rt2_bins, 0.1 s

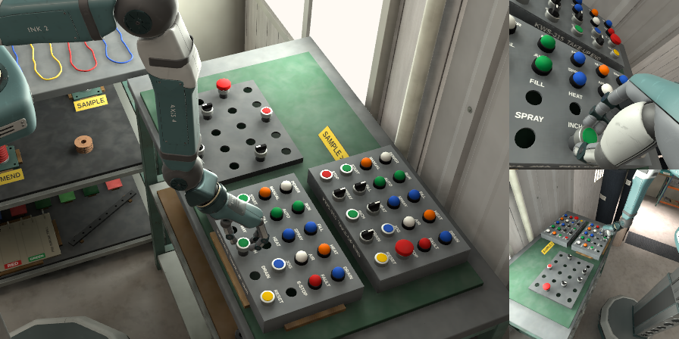R 426 -316 95, 0 0 -100, 74 -67 0, 22, tips 15 28 124, 21 65 125, 4 66 125. Camera -113 -1072 1276, 41 56 -72, 82 -58 2

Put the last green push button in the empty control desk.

0 128 128 124 128 128 128 236 128 128 128 128 128 128 128 128 128
